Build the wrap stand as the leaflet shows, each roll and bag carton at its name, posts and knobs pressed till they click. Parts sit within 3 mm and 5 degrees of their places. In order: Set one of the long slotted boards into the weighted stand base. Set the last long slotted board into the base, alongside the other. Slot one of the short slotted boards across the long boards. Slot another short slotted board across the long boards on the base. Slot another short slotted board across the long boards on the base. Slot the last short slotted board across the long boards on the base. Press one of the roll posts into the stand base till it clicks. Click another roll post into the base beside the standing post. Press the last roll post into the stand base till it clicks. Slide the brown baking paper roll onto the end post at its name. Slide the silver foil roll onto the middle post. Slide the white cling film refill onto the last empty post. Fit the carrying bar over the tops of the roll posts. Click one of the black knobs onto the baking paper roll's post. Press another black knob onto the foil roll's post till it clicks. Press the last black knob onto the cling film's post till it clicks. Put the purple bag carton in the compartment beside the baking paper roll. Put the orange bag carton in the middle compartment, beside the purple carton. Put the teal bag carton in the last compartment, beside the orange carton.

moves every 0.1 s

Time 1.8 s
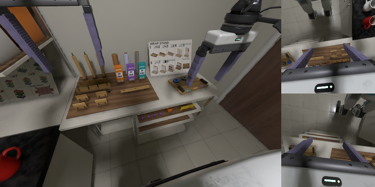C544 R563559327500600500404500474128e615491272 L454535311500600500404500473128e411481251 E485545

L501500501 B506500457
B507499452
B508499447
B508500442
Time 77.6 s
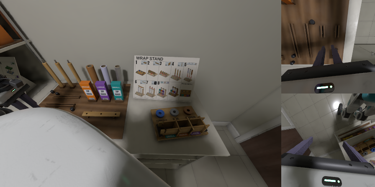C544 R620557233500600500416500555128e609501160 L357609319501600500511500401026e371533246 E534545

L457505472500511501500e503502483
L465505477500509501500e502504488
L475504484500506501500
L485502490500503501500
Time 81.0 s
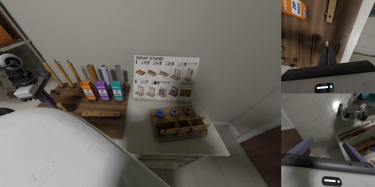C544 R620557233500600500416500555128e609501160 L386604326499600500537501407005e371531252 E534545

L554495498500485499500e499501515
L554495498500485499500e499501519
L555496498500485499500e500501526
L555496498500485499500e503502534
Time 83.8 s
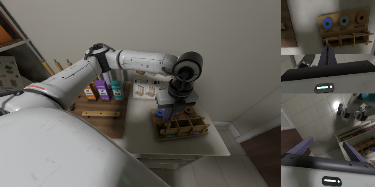C544 R620556233500600500416500555128e609501160 L530599305500600500599500512005e462541335 E534545

hold
hold
hold
L500502501
L500506500
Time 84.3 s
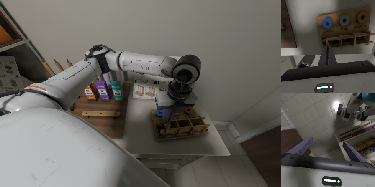C544 R620556233500600500416500555128e609501160 L530600305500600500599500512005e462541335 E534545

L500509500500499500500
L500510500
L500513500
L500515500
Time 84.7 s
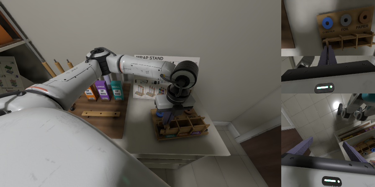C544 R620556233500600500416500555128e609501160 L530604305500600500599500513005e461544335 E534545

L500516500
L500516500
L499516500
L500516500
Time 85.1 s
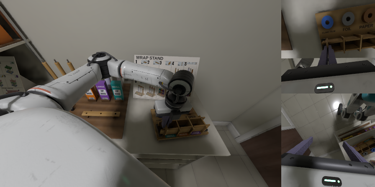C544 R620556233500600500416500555128e609501160 L530612305500600500599500513005e461547335 E534545

L500515499
L500513500
L500507500
L500502500
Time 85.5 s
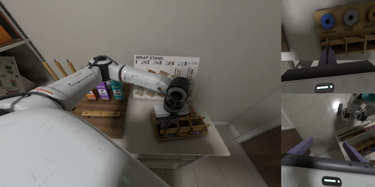C544 R620556233500600500416500555128e609501160 L530617305500600500599500513005e461550334 E534545

hold
hold
L500501500500500500517
hold
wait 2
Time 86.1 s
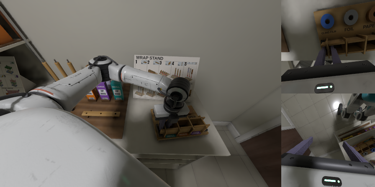C544 R620556233500600500416500555128e609501160 L530617305500600500599500513022e461550334 E534545

hold
hold
L500494500
L500485500
L496477503501500500500
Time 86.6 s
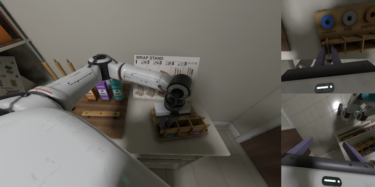C544 R620556233500600500416500555128e609501160 L530613305500600500599500513022e461549335 E534545

L489472507502499501500
L477473513503498501523e479480505
L464480521505497501500
L455485527507497501500
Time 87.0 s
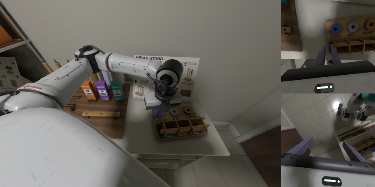C544 R620557233500600500416500555128e609501160 L517603312499600507599500516022e451542336 E534545

L453486528507496501500
L453486528507496502500
L453486528507496503500
L453486528507496502500
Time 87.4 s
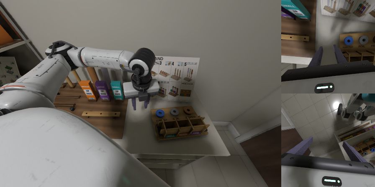C544 R620557233500600500416500555128e609501160 L497597324496598517598500522045e430538334 E534545

L453486528508497502500
L452485528508497503500
L453485528507496503500
L453486528507496503500
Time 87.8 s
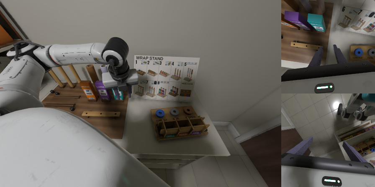C544 R620557233500600500416500555128e609501160 L475591336492596528596500527045e409536326 E534545

L453486528507496503500
L453485528507496502500
L452485528508496502500
L452486528508496503500
